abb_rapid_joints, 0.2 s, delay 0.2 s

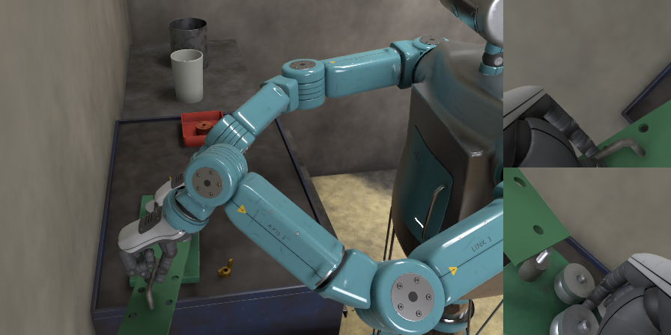R joints 92 -5 -85 54 51 -73 63, 635 49 45, 0 0 -100, 100 0 0, 25, tips 14 18 124, 16 72 125, 6 45 62. L joints 79 27 -42 74 41 -88 26, 660 244 131, 0 0 -100, -100 0 0, 0, tips 15 -37 124, 17 -52 125, 6 -45 63. Torso joints 320. Base. Camera 556 764 688, -7 -82 -57, -100 9 1
T_ROB_R: MoveAbsJ [91.9,-4.6,-85.4,54.0,50.5,-72.7,63.1], vmax, fine, tool0;
T_ROB_R: g_MoveTo 25.2;
T_ROB_R: Set_thumb [14.1,18.5,124.1];
T_ROB_R: Set_index [15.9,72.4,125.2];
T_ROB_R: Set_middle [6.5,45.1,62.2];
T_ROB_L: MoveAbsJ [78.8,27.5,-41.6,73.9,41.5,-88.3,25.9], vmax, fine, tool0;
T_ROB_L: g_MoveTo 0.0;
T_ROB_L: Set_thumb [15.4,-37.2,124.0];
T_ROB_L: Set_index [16.7,-51.9,125.2];
T_ROB_L: Set_middle [6.3,-45.0,62.8];
Set_torso [320.2];
Set_base [0.0,0.0,0.0];

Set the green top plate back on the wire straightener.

T_ROB_R: MoveAbsJ [91.8,-4.7,-85.4,53.8,50.5,-72.6,63.0], vmax, fine, tool0;
T_ROB_R: g_MoveTo 29.6;
T_ROB_R: Set_thumb [14.3,14.9,124.1];
T_ROB_R: Set_index [16.5,74.9,125.2];
T_ROB_L: MoveAbsJ [79.0,27.4,-41.6,73.9,41.6,-88.6,25.8], vmax, fine, tool0;
T_ROB_L: g_MoveTo 0.2;
T_ROB_L: Set_thumb [17.0,-50.1,119.2];
T_ROB_L: Set_index [18.5,-40.2,120.5];
T_ROB_L: Set_middle [6.3,-45.0,62.6];
Set_base [0.0,-0.1,0.0];
